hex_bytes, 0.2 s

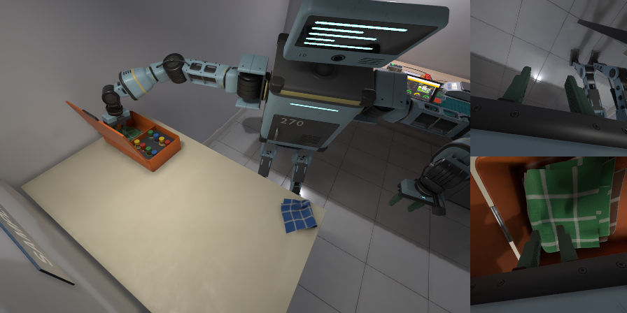R -529 752 802, -8 99 -11, 56 14 82, 26. L 660 680 399, 3 100 6, -93 0 36, 54. Base. Camera 831, 4 74 67, 100 -6 0

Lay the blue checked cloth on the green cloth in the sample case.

7B47DF6EF82780A80EC3880080080080080080081E800800800
